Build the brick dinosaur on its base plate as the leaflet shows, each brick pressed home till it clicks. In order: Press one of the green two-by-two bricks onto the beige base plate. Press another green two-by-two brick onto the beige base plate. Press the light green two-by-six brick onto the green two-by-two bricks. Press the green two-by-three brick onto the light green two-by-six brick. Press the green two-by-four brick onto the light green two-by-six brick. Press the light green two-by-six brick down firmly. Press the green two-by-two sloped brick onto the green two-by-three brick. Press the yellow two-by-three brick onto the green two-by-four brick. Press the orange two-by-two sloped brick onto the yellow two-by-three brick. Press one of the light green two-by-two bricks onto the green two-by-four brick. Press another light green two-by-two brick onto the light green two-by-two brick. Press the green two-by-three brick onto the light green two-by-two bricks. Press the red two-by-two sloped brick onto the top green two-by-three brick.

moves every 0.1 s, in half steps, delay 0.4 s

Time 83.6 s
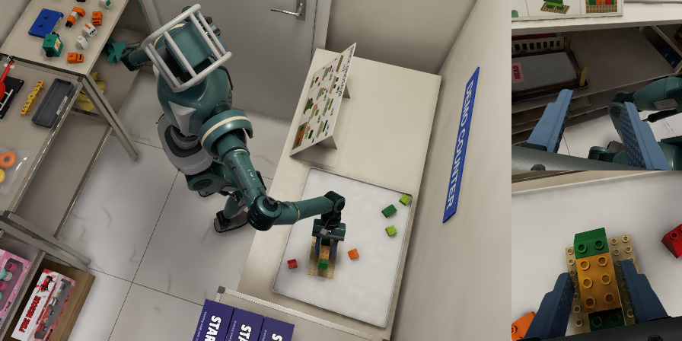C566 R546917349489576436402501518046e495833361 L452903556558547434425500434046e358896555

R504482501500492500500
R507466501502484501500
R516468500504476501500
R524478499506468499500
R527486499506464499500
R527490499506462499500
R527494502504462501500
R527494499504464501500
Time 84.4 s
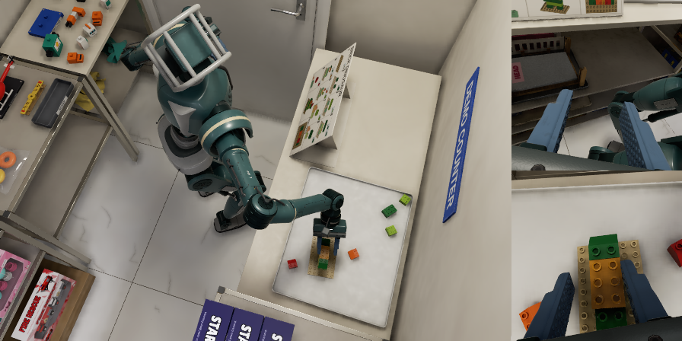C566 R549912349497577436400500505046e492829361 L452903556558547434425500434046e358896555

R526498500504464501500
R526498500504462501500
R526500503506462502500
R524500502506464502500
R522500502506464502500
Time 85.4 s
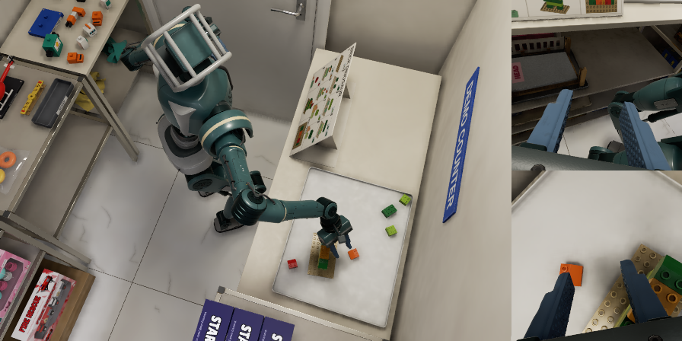C566 R563909350534583455420500440046e484820361 L452903556558547434425500434046e358896555

R519506502502464504500
R519508502502462504500e501510496
R517508504503462505500
R519510505503462505500
R517512504501462506500
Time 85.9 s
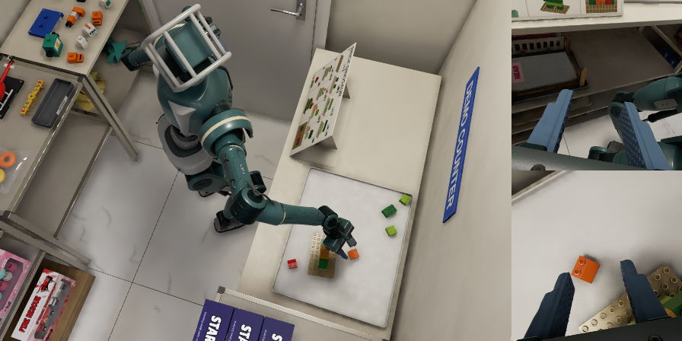C566 R568910351544585472446500416046e484819362 L452903556558547434425500434046e358896555

R516512503501462506500
R515514504501462506500
R513516503501462506500
R512518505499462504500
R512520505499462504500
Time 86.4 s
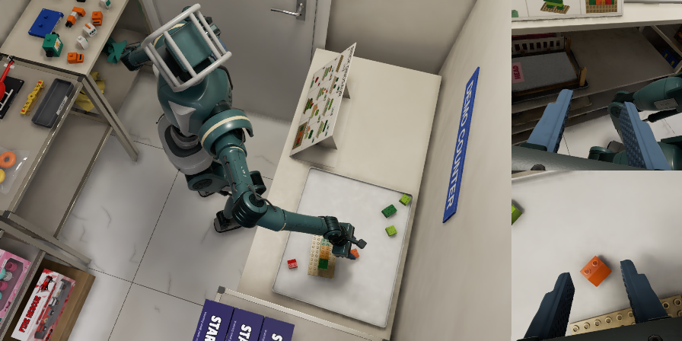C566 R573913351547588489477500403046e485823361 L452903556558547434425500434046e358896555

R509524502499462504500
R506528502499464504500
R503526503499468504500
R500520503499476504500
R499512502499486502500
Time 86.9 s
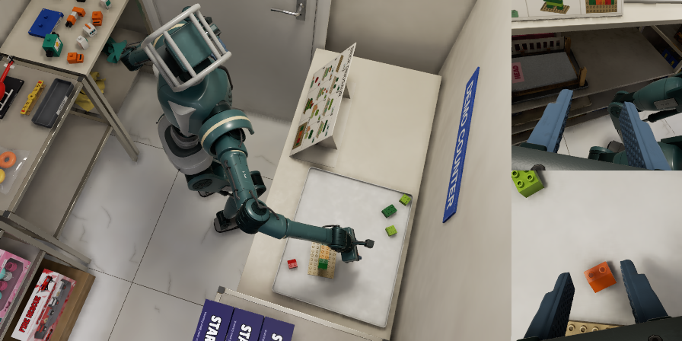C566 R577918353543590505512500401046e486832359 L452903556558547434425500434046e358896555

hold
hold
hold
R502516501
R503534503499500502500
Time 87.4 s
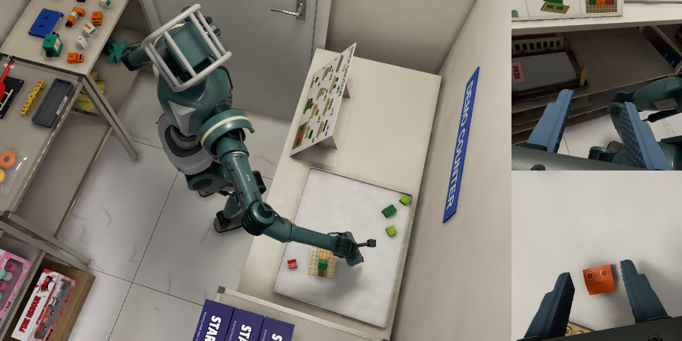C566 R577923353539591514533500406046e490838359 L452903556558547434425500434046e358896555

R502542504
R502538501
R500522500
hold
hold
R500500500500500500460
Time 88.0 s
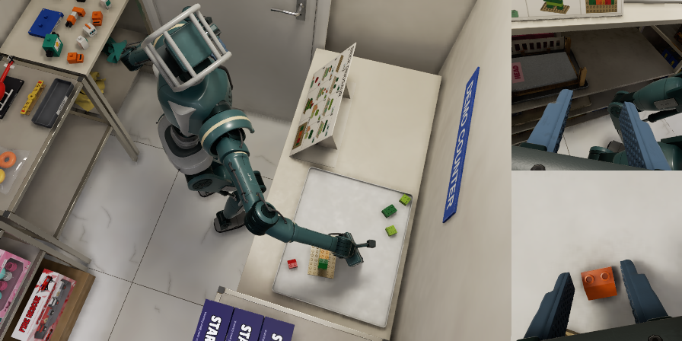C566 R578929354538591513533500406046e493840359 L452903556558547434425500434046e358896555

R500500500500500500460
R500500500500500500460
R500498500500500500466
hold
hold
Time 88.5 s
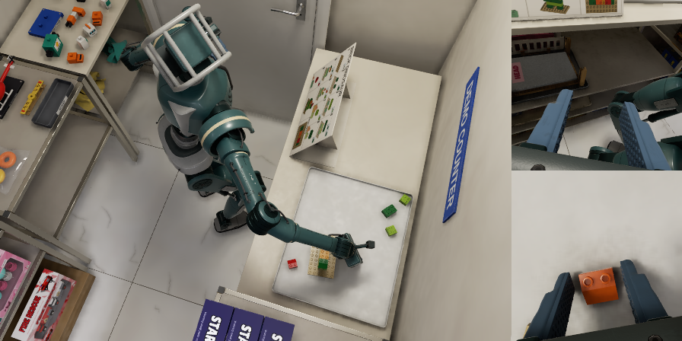C566 R578931354538591513533500406043e494841360 L452903556558547434425500434046e358896555

hold
hold
R497472500500492500500
R493444499500482500500
R484434500500470500500
R477438502502464501500
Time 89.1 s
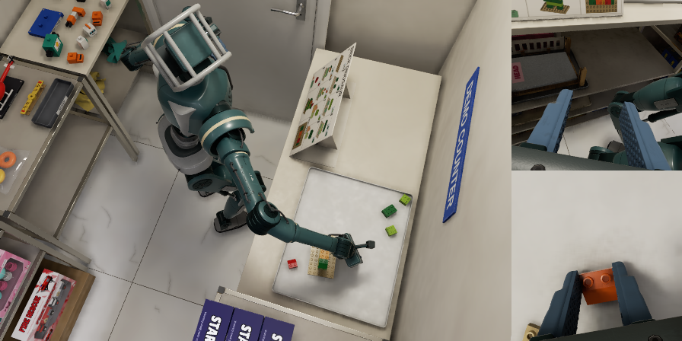C566 R578931354538591513533500406030e494841360 L452903556558547434425500434046e358896555

R473446501502462501500
R470452501502460501500
R466458500502460501500e475498495
R463462498500460500500
R460464498500460500500
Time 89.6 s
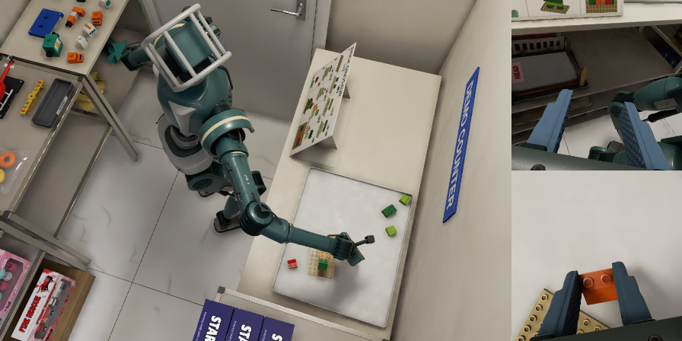C566 R574917354534591522554500416030e489837358 L452903556558547434425500434046e358896555

R459466497502462501500
R456470497502462501500
R450476495500462500500
R444484495500460500500
R440496494502462501500
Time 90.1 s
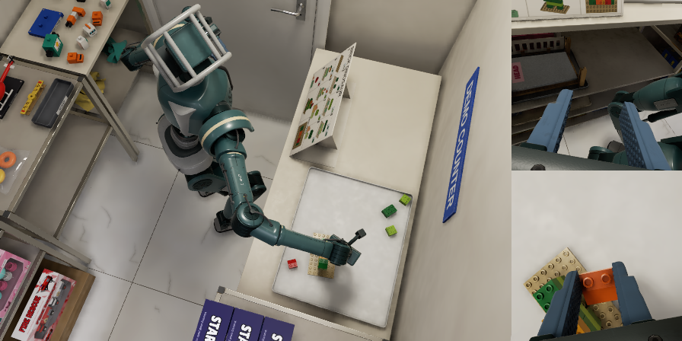C566 R564906353524591533581500441030e482835357 L452903556558547434425500434046e358896555

R451520496500468503500
R468536497499474502500
R486528499500484500500
hold
hold
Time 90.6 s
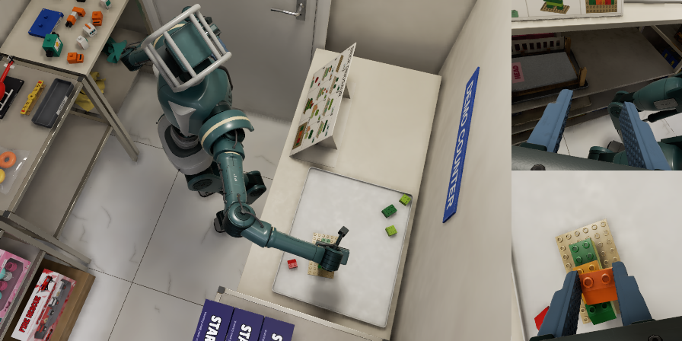C566 R550902352511591539596500473030e476833356 L452903556558547434425500434046e358896555

hold
R502506501
R502512501
R500516500498500499500
R500514500
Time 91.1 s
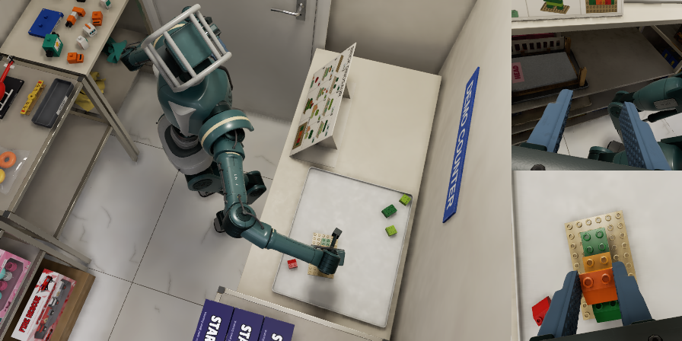C566 R547907351507591540598500482030e476834356 L452903556558547434425500434046e358896555

hold
hold
hold
R500510500
R500520500
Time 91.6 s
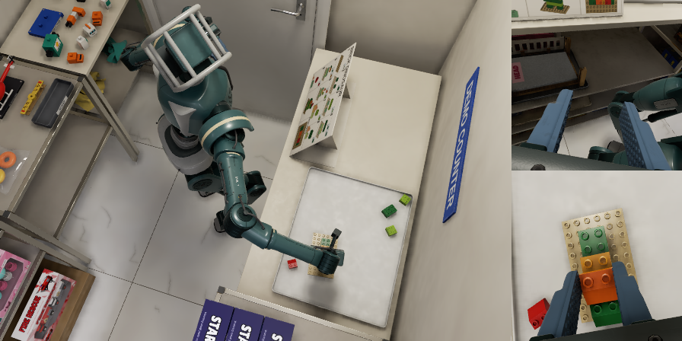C566 R547910351507592539598500482030e477835356 L452903556558547434425500434046e358896555

R501524498497500500500
R501526498496500502500
hold
hold
R500514500500498503500
R500502500502498501500
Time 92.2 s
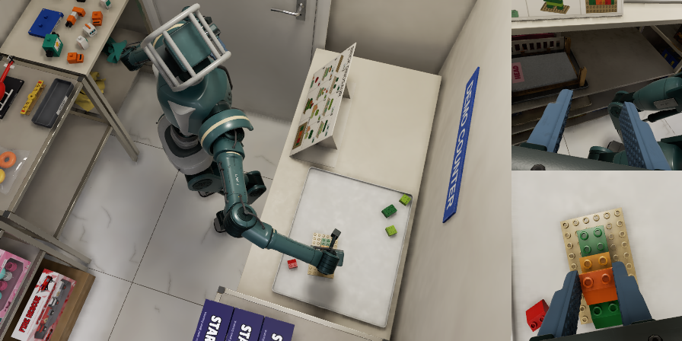C566 R547911351508592539598499482031e477835356 L452903556558547434425500434046e358896555

R500500500
hold
hold
R500500500500500500515
hold
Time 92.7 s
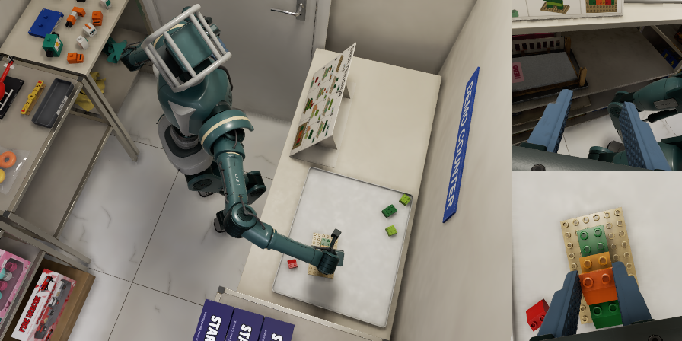C566 R547911351507592539598500482030e477835356 L452903556558547434425500434046e358896555

hold
hold
hold
hold
R511472506502506501500
R523448516503516500500e491498498
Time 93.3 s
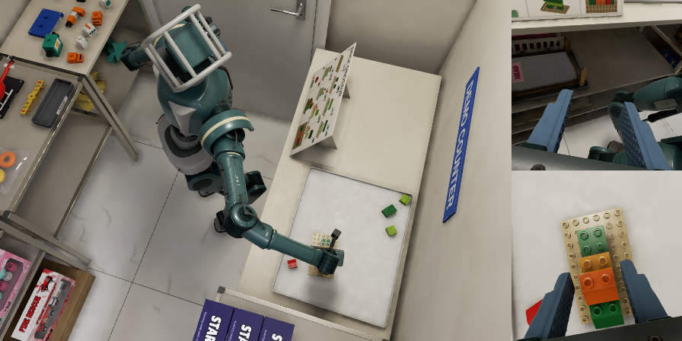C566 R547911351507592539598500482045e477835356 L452903556558547434425500434046e358896555

R543452530504526498500e498500499
R561472540504534498500
R568488543504538498500
R565496541505538497500
R559500538505538497500
R556502536505538497500
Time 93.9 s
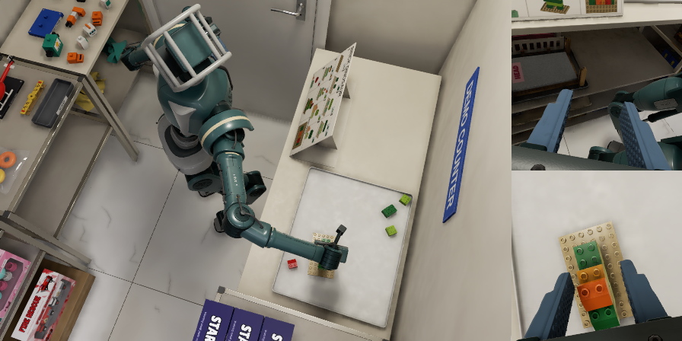C566 R552903355512591540596500472045e476834356 L452903556558547434425500434046e358896555

R556504533504536495500
R554506532504538495500
R551506529504538495500
R548506529504538495500
R548506527504538495500
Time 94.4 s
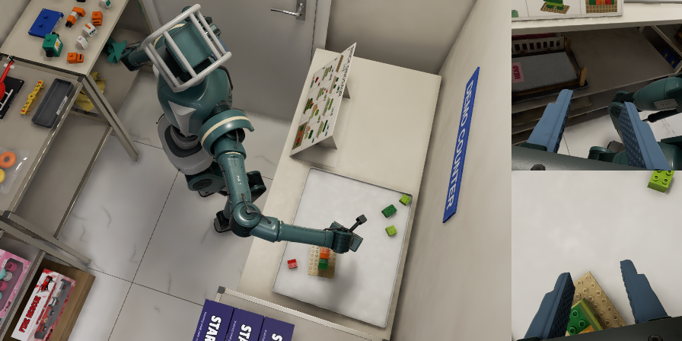C566 R568901366527589537580500440045e481834357 L452903556558547434425500434046e358896555

R548508527502538494500
R547508528502538494500
R546508525502538494500
R546510525501538496500
R546510525501538496500
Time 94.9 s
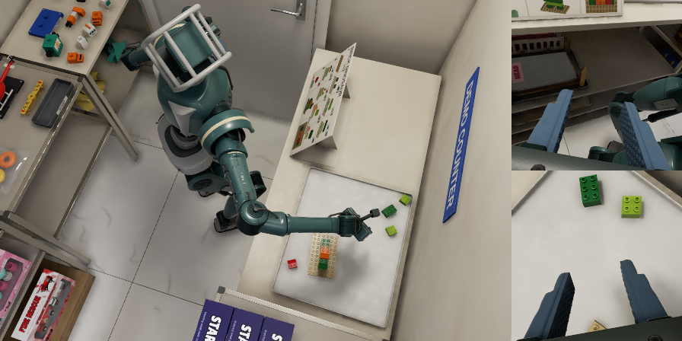C566 R582903374542586528555500416045e487834358 L452903556558547434425500434046e358896555

R545510524502540494500
R545510524502540494500
R545512524499538494500
R545514524499538494500
R546514525499538494500
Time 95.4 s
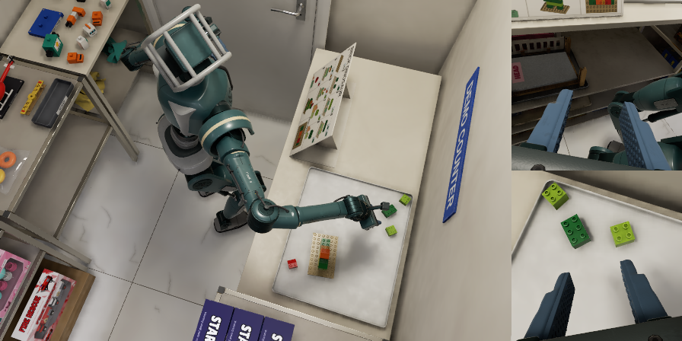C566 R595906381553584512523500403045e495837361 L452903556558547434425500434046e358896555

R546514525498538493500
R548516527498540493500e552554540
R548516527498540493500e557550550
R548518529497538495500e560548560
R550524531497538495500
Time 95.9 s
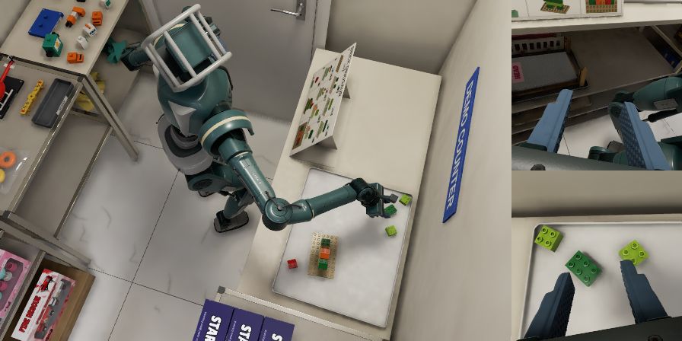C566 R607909388558581493488500401045e506850366 L452903556558547434425500434046e358896555

R556526533497538495500
R554530535497536495500
R546536533498530496500
R535538524497524497500
R518524510
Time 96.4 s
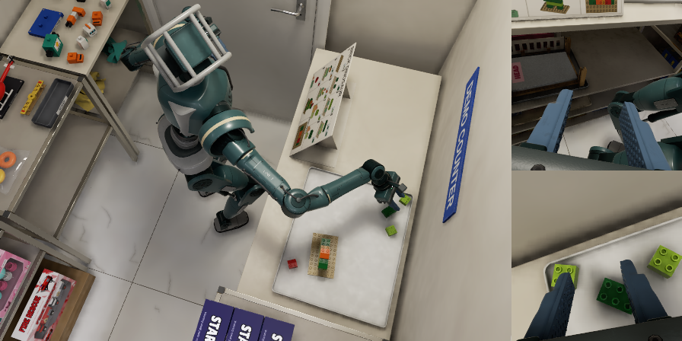C566 R620914396555578470453500412045e521864381 L452903556558547434425500434046e358896555

R506510505498504499500
R501500498
hold
R500502500
R497518500
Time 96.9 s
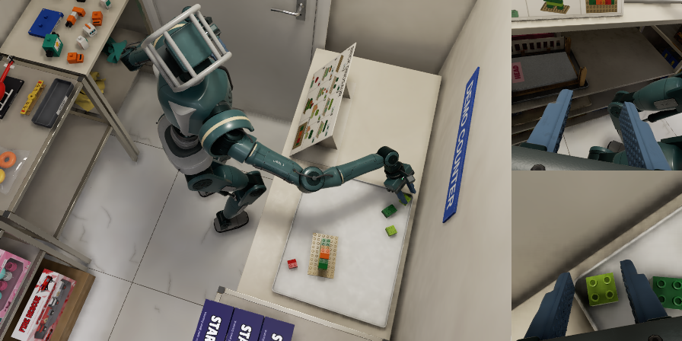C566 R630922403548576456433500426045e533871402 L452903556558547434425500434046e358896555

R497532500
R499540502
R499536502
R499522502
R500506500
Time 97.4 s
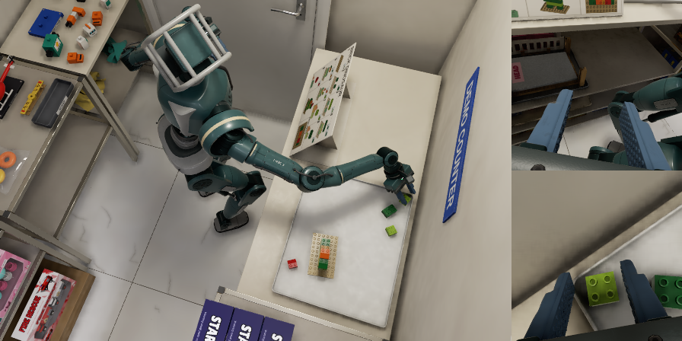C566 R630925403549575456433500426045e533872403 L452903556558547434425500434046e358896555

hold
R500500500500502500460
R500500500500502500460
R500500500500500500460
R500500500500500500465
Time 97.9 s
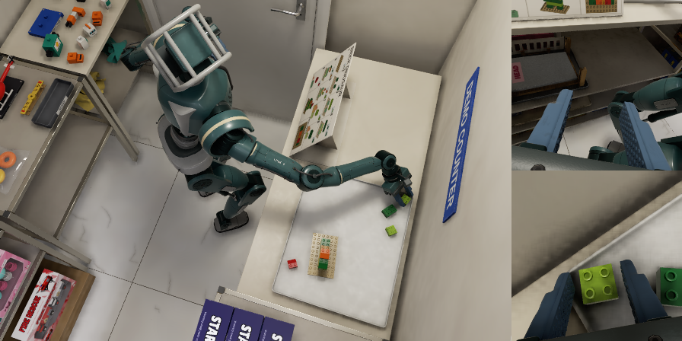C566 R630931404548575456433500426045e533874405 L452903556558547434425500434046e358896555

R500500500
hold
hold
hold
R502476501
R502454501
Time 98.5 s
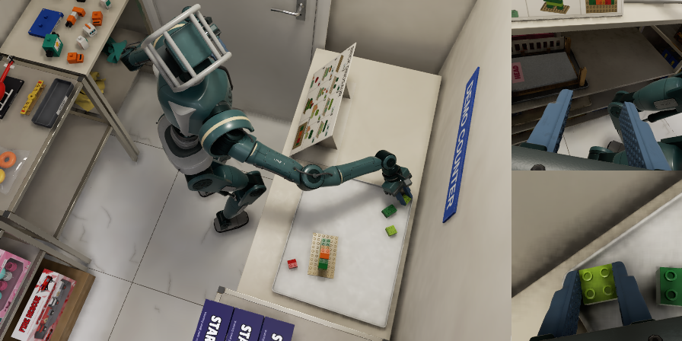C566 R630931403548575455432500427030e533874406 L452903556558547434425500434046e358896555

R498446499
R498454499
R500472500
hold
R500500500
hold
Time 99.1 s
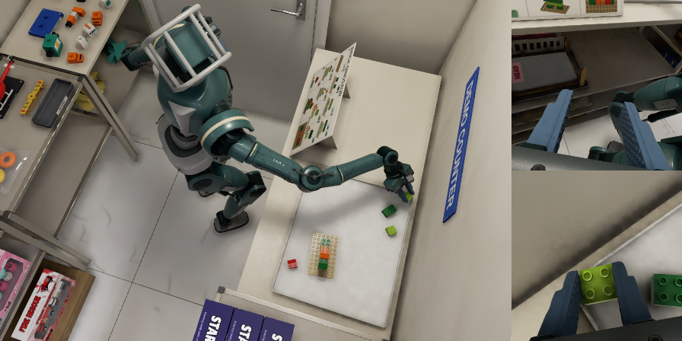C566 R630922404548575455432500427030e533871403 L452903556558547434425500434046e358896555

B500499499
B496495491
B490488478
B484481463
B479475452
B476471446
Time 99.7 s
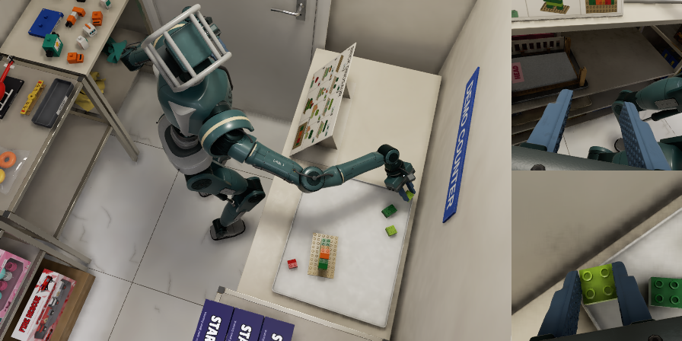C566 R630919403548575455432500427030e534870402 L452903556558547433425500434046e358896555

B475471445
B477474450
B483480461
B490487476
R503500504500500500500 B496495490
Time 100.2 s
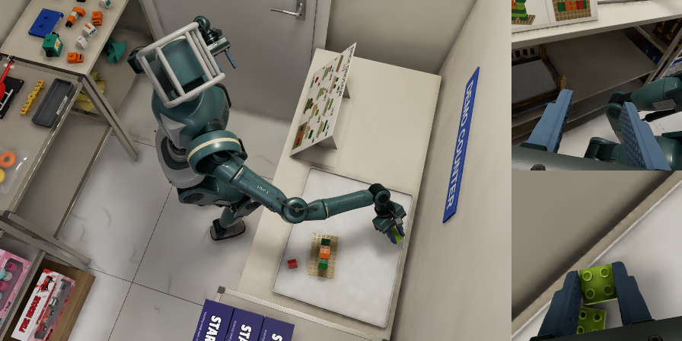C566 R611919357540575448421500439030e518870375 L460903536547547425415500447046e366896551

hold
hold
R500498500
hold
hold
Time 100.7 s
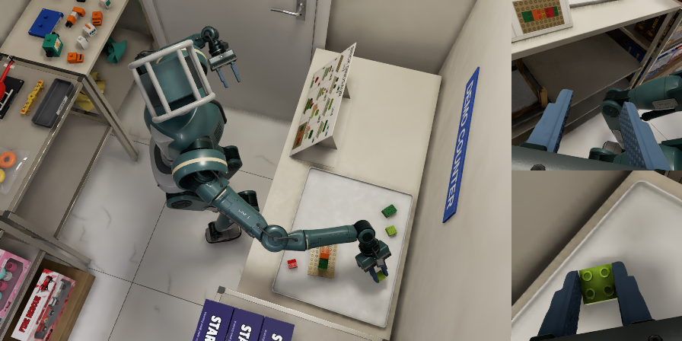C566 R595920328535576445415500447030e501870352 L463903522539547421410500456046e372896546

hold
E503500
E521502
E551503
E580505
E595506
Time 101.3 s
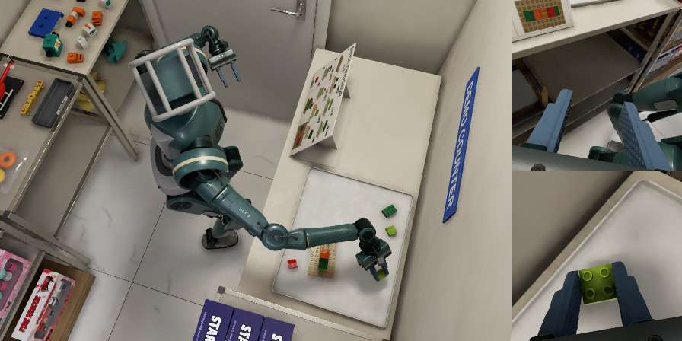C566 R596919329535575444415500447030e502870353 L463903523539547421410500456046e372896546

E588505
E562504
hold
hold
hold
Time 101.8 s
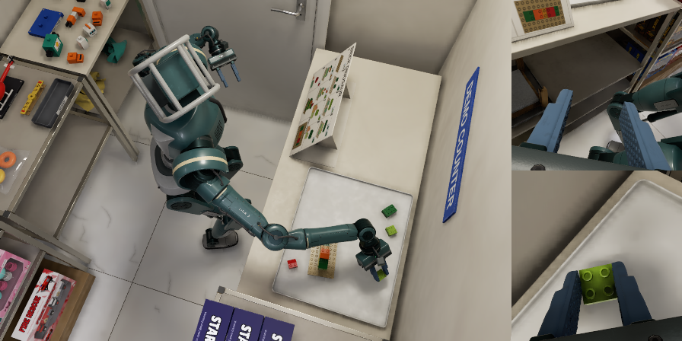C566 R596919329535575444415500447030e502870353 L463903523539547421410500456046e372896546

hold
hold
hold
R488476507500508500500
R473450518500516500500
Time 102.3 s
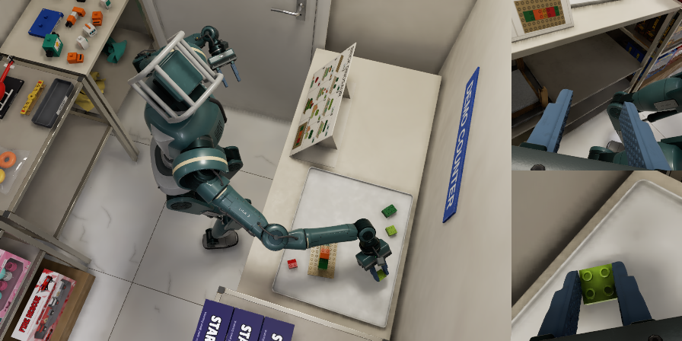C566 R596919329535575444415500447030e502870353 L463903523539547421410500456046e372896546

R452440532500524500500
R435448540500530500500
R428456545498534501500
R427466546498536501500e497482490
R427474546500538500500e500474490
R427478546501538502500e502472493
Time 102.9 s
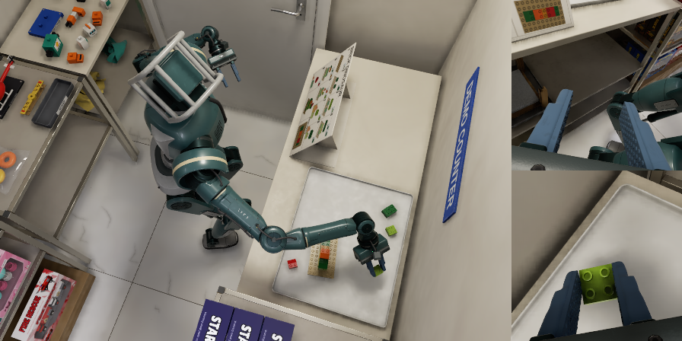C566 R590911333529575441410500456030e500868350 L463903523539547421410500456046e372896546

R424484548501538502500e505474496
R423490551500536503500e505466496
R426500552500532503500e508448497
R426508549501530502500e508438497
R436520539500528500500e504458499
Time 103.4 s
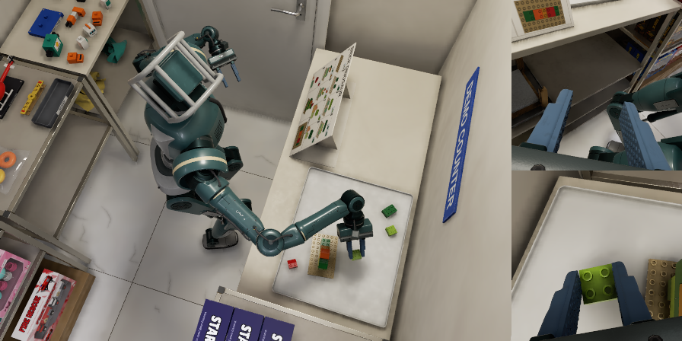C566 R571902345510575435401501486030e498863346 L463903523539547421410500456046e372896546

R455536527501522502500e506484505
R475534517501512502500e508492507
Re501500502
R498502501500502500500
hold
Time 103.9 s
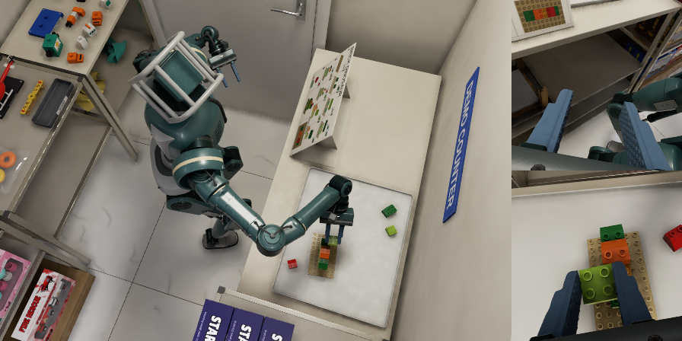C566 R552902357491575434401501515030e499852345 L463903523539547421410500456046e372896546

hold
R500506500500498500500
R499514498502496499500
R499522496
R499522496
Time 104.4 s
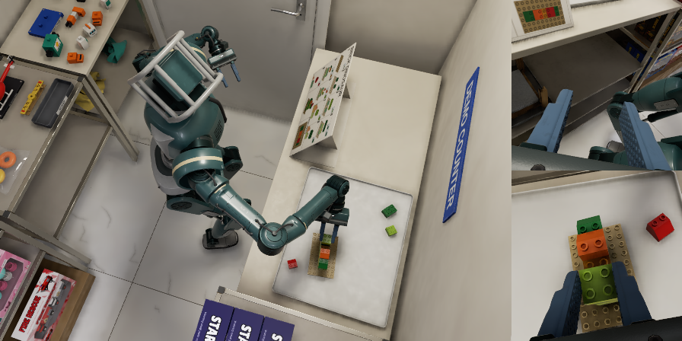C566 R548907359486575435402500521030e500851346 L463903523539547421410500456046e372896546

R500522500
R499522498
R500516497
hold
hold
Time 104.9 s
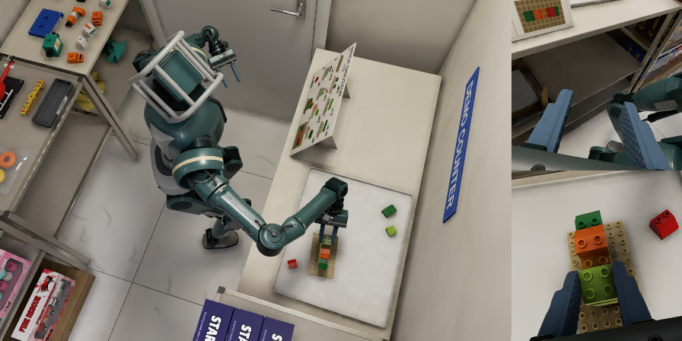C566 R548911359488575435402500519030e500853346 L463903523539547421410500456046e372896546

R500504500
R500512500
R501520502503500500500
R501526502504500499500
R501528502506498498500
R501530502507498500500
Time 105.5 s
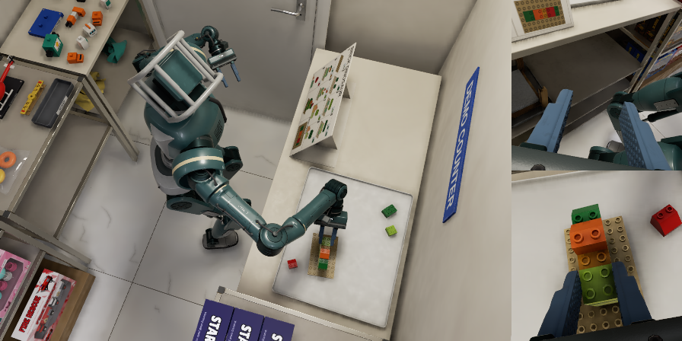C566 R548914358488575435402500519030e500854346 L463903523539547421410500456046e372896546

R501526502
R500514500503500500500
R500500500498500501500
R500498500
hold
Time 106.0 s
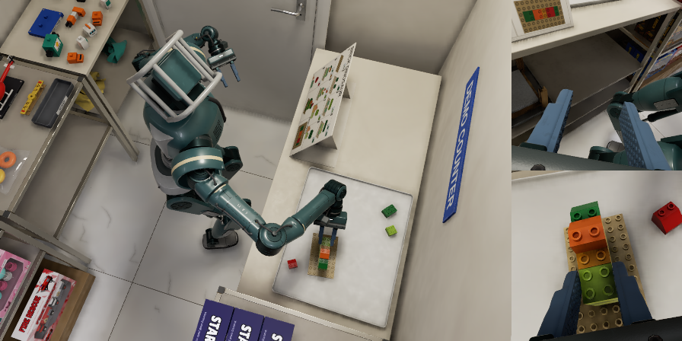C566 R548915359488576436402501519031e500854346 L463903523539547421410500456046e372896546

hold
R500498500500500500516
hold
hold
hold
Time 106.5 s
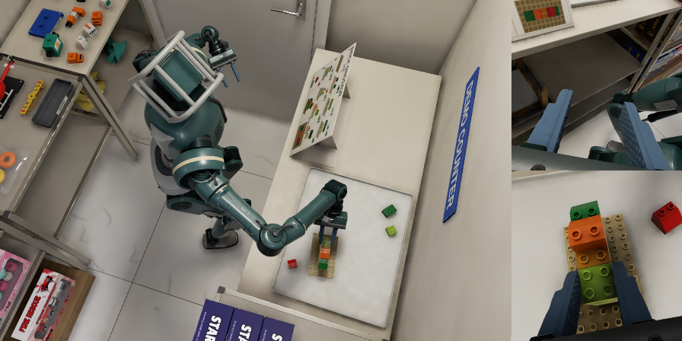C566 R548915359488575435402500519030e500854346 L463903523539547421410500456046e372896546

hold
hold
R504478489498492501500
R510456477498484501500
R520448464500476500500
R531456458497468500500
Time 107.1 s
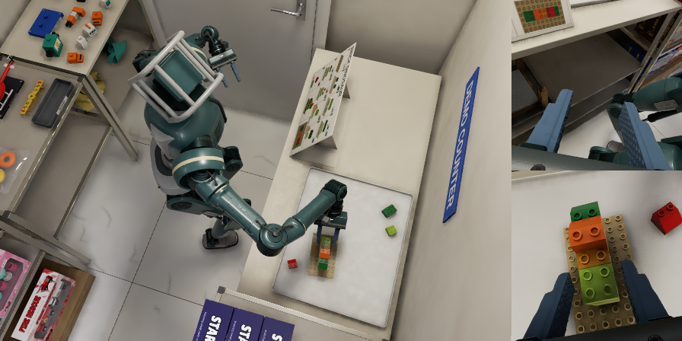C566 R548915359488575435402500519046e500854346 L463903523539547421410500456046e372896546

R541464458497462500500
R547474466497462500500
R551482471497462500500
R554490479497464500500e492490493
R553496484497464500500e495490494
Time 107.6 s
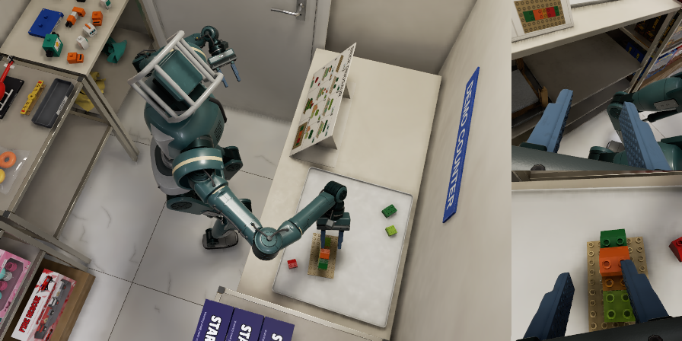C566 R552905352499574433400500502046e496850341 L463903523539547421410500456046e372896546

R553500490497462500500
R552504493496462498500
R552506498498462497500
R551508501499464498500
R550510502499462498500
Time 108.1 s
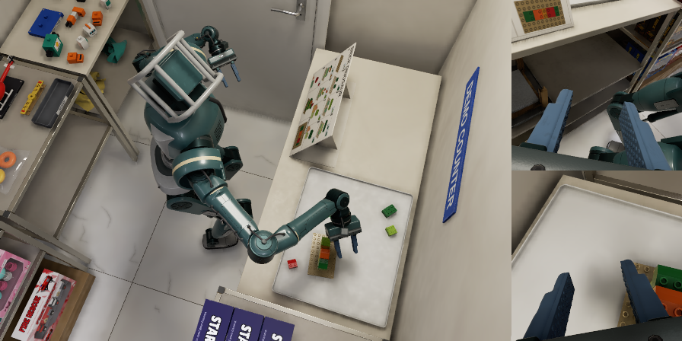C566 R566901345522573435405500468046e493847339 L463903523539547421410500456046e372896546

R548512506499462498500
R546514505498464497500
R546514508499464496500
R544516512500462497500
R543516513499462498500
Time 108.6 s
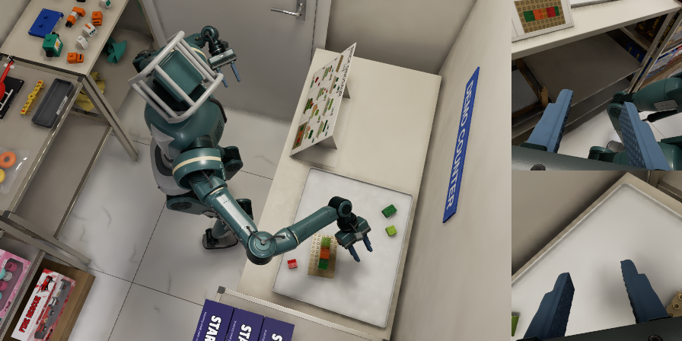C566 R580902345544571445422499437046e492848338 L463903523539547421410500456046e372896546

R544516514498462497500
R543518517499464496500
R541520521500464497500e516500511
R541522524500462497500
R541522524500462497500
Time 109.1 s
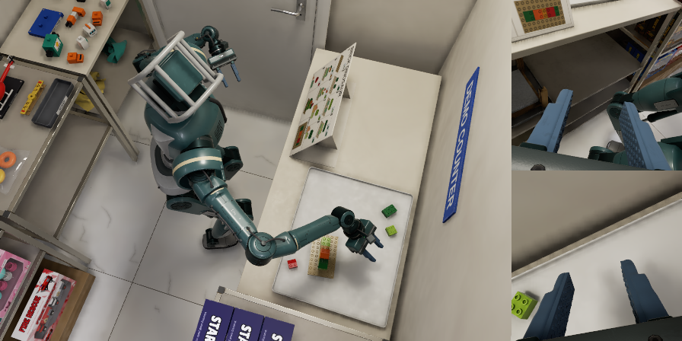C566 R592906347562569463449500414046e492850338 L463903523539547421410500456046e372896546

R538526526499462498500
R537526532499462498500
R536526538500462497500
R533528540500462497500
R529528548499464496500
